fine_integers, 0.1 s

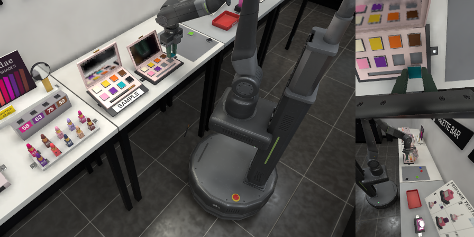R 448 -27 926, 0 0 -100, -24 -97 1, 28. Camera -49 921 1708, 28 -58 -77, -89 -45 1
44807,-2657,92635,31127,-3833,-57,2800

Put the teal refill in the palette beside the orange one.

46798,29,91614,31163,-3767,-54,2598
